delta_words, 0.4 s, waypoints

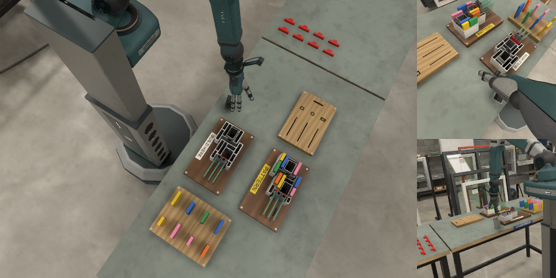R 162 969 576, 43 76 49, -25 62 -74, 49, tips 69 88 87, 34 146 93, 6 157 98. Base. Camera 1960, 2 94 33, 100 -2 0

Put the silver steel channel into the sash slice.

R left 14 down 8 near 10 tipnear 9 ccw 25 tipright 5 close 1t500500500i500500500m500500501 B500500500
